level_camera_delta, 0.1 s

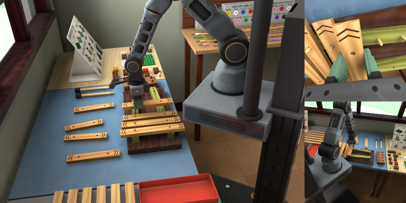R -95 698 1149, 1 100 0, -12 0 99, 35. Base. Camera 805, -3 52 86, 100 5 0

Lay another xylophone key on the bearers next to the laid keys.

R500502502500500500490 B500500500
